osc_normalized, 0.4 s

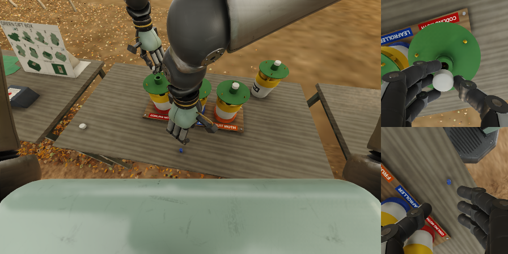R 323 11 252, 0 0 -100, -76 65 0, 36, tips 0 -27 145, 23 26 147, 0 26 146, -23 26 147. L 624 156 273, -1 -1 -100, 50 86 -1, 24, tips 0 20 145, 23 -13 145, 0 -22 148, -23 -11 145. Base. Head 0 60. Camera 121 0 626, 50 0 -87, 0 -100 0

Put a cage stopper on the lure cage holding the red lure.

[0.002, 0.000, -0.001, 0.000, 0.000, 0.000, 0.44, 0.000, 0.000, 0.000, 0.000, 0.000, 0.000, 0.000, 0.000, 0.000, 0.000, 0.000, 0.000, -0.002, 0.003, -0.058, 0.000, 0.019, 0.002, 0.86, 0.000, 0.000, 0.000, 0.000, 0.000, 0.000, 0.000, 0.000, 0.000, 0.000, 0.000, 0.000, 0.000, 0.000, 0.000, 0.000, 0.000]
